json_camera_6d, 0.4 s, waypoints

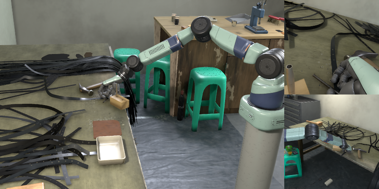R -182 27 1789, -15 99 5, -98 -16 7, 5, tips 17 33 106, 18 62 108, 7 44 74, -10 41 66, -21 39 60. Camera 767, 3 -91 -41
{"arm": {"position": [-0.182, 0.027, 1.789], "rotation": [-0.076, 0.040, -0.996, -0.985, -0.158, 0.069], "gripper": 0.005, "thumb": [0.017, 0.033, 0.106], "index": [0.018, 0.062, 0.108], "middle": [0.007, 0.044, 0.074], "ring": [-0.010, 0.041, 0.066], "little": [-0.021, 0.039, 0.060]}}

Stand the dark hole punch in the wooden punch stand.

{"arm": {"position": [-0.182, 0.028, 1.790], "rotation": [-0.076, 0.041, -0.996, -0.985, -0.158, 0.069], "gripper": 0.001, "thumb": [0.017, 0.037, 0.106], "index": [0.018, 0.057, 0.108], "middle": [0.007, 0.044, 0.074], "ring": [-0.010, 0.041, 0.065], "little": [-0.021, 0.039, 0.060]}}
